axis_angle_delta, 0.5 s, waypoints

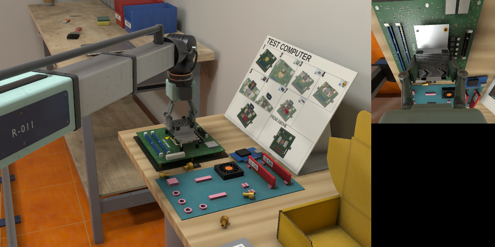R 648 582 71, 0 0 -100, 100 0 0, 57. Base. Camera 205 -542 628, 34 84 -42, 93 -38 -1

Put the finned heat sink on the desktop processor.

position: 0.2 -0.1 -1.4; rotation: -0.25 -0.77 0.58 0.8; gripper: 4.8
base: 0.0 0.0 0.0
